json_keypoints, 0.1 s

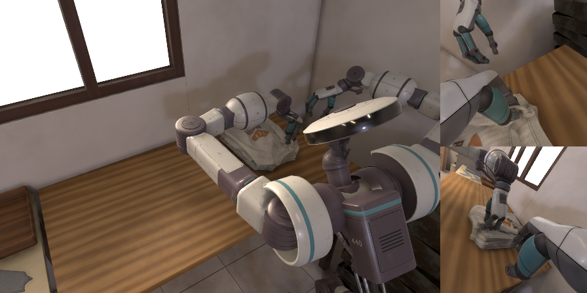R 727 -368 167, 6 22 -97, 43 87 23, 40, tips 21 28 153, 30 88 155, 6 88 154. L 671 -184 96, -5 14 -99, -32 94 14, 0, tips 21 -44 154, 31 -64 155, 3 -62 155. Base. Camera -379 565 962, 76 -28 -58, -37 -93 -3
{"right": {"points": [719.8, -394.2, 283.7, 713.8, -393.9, 160.1, 740.0, -341.3, 173.7], "thumb": [21.2, 27.5, 153.4], "index": [29.9, 88.3, 154.7], "middle": [5.8, 88.2, 154.2]}, "left": {"points": [676.7, -200.7, 214.7, 667.8, -175.0, 97.4, 674.2, -193.7, 94.5], "thumb": [21.1, -44.3, 154.2], "index": [31.0, -64.0, 155.4], "middle": [2.9, -61.5, 154.7]}, "base": [0.0, 0.0, 0.000]}

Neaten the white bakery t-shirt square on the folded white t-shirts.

{"right": {"points": [719.7, -394.2, 283.7, 713.8, -393.8, 160.1, 739.9, -341.4, 173.7], "thumb": [21.1, 27.1, 153.6], "index": [29.9, 88.1, 154.7], "middle": [5.9, 88.6, 153.7]}, "left": {"points": [676.8, -200.6, 215.0, 667.9, -175.0, 97.6, 674.4, -193.7, 94.8], "thumb": [25.2, -81.5, 138.3], "index": [28.0, -39.3, 143.6], "middle": [7.0, -49.6, 148.8]}, "base": [-0.1, 0.0, 0.000]}
